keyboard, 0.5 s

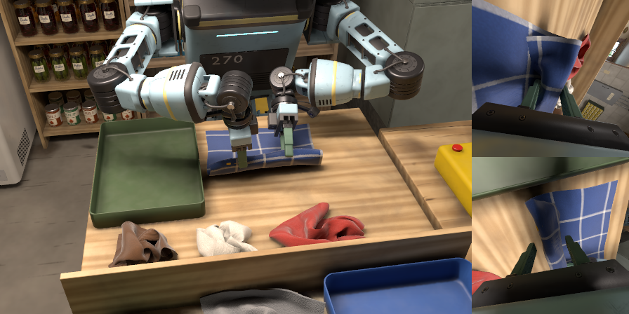R 2 755 970, 6 97 23, -13 -22 97, 58. L 121 786 998, 1 53 -85, 8 -84 -53, 39. Base. Camera 832, -1 62 78, 100 1 0

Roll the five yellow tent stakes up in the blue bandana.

R> d1 f13 s4 i17 j2 L> x9
